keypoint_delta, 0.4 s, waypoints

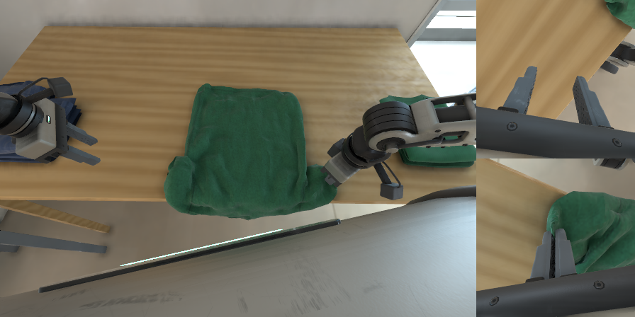R 231 461 191, 0 100 0, -82 0 -57, 3. L -329 391 230, 23 97 11, 41 0 -91, 46. Base. Head -12 62. Camera 502, 0 88 47, 100 0 0

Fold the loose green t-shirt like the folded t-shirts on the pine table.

R449454493521498503509501508 L499500500 B500500500 E504497
